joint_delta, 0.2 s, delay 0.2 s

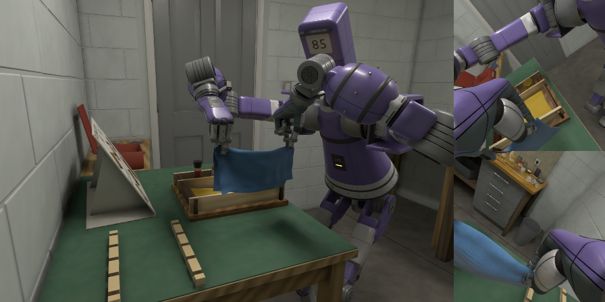R joints 128 20 -69 64 103 -81 -30, 601 2 230, 0 0 -100, 23 97 0, 0, tips 15 41 123, 17 54 124, 7 45 63, -10 43 56. L joints 122 42 -61 111 119 -84 -28, 399 51 230, 0 0 -100, 23 97 0, 0, tips 16 -41 123, 16 -54 124, 6 -45 63, -10 -43 56. Torso joints 336. Base. Camera 1016 556 395, -60 -77 -23, -79 61 1

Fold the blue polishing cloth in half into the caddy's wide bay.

R453624467692395595725500t503522490i504478489m500500501r500499500 L431471495419514417270500t502477489i505524488m500500500r500500500 B500500500
